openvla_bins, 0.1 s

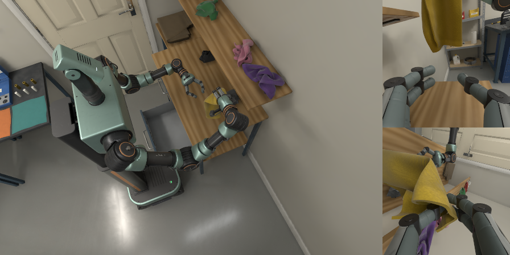R 128 -163 1048, -22 -59 78, -48 -63 -61, 0, tips 0 -8 146, 12 7 147, -12 9 147. L 45 -211 1351, 58 78 -23, -80 60 4, 37, tips 0 27 145, 12 -26 147, -12 -27 147. Base. Camera 2148, -6 -44 -90

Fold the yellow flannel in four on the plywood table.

127 127 126 126 120 139 0 128 128 128 128 128 128 128 128 128 127 128 127 128 128 128 74 128 128 128 128 128 128 128 128 128 128 128 128
